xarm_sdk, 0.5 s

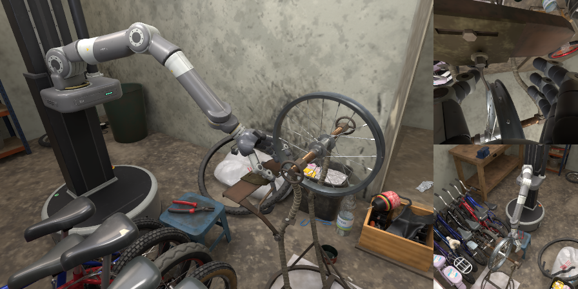R 897 278 597, 69 28 -67, -17 96 23, 93, tips 0 -60 176, 30 56 178, 0 56 178, -30 57 178. Camera 1278 -492 1125, -58 68 -46, 78 63 -6
arm.set_servo_cartesian([897.0, 278.0, 597.3, 161.2, 45.1, 176.3])
arm.set_gripper_position(516)
arm.move_thumb(0.0, -59.6, 176.1)
arm.move_index(30.3, 56.2, 177.8)
arm.move_middle(0.0, 56.2, 178.0)
arm.move_ring(-30.3, 57.0, 177.7)

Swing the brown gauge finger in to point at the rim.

arm.set_servo_cartesian([896.7, 278.2, 597.0, 161.1, 45.0, 176.4])
arm.set_gripper_position(507)
arm.move_thumb(0.0, -57.4, 176.6)
arm.move_index(30.3, 56.4, 177.8)
arm.move_middle(0.0, 56.8, 177.9)
arm.move_ring(-30.3, 57.1, 177.8)
